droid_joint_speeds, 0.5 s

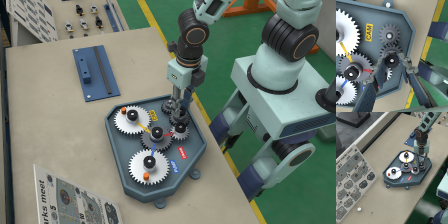R joints -12 9 -19 146 6 26 -127, 298 -32 101, 0 -1 -100, -91 -42 0, 32. Torso joints 405. Base. Camera 605 551 828, -27 -60 -75, -94 34 7

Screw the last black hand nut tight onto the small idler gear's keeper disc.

[0.00, 0.00, 0.00, 0.00, 0.00, 0.00, 0.00, 0.87, 0.000, 0.000, 0.000, 0.000]
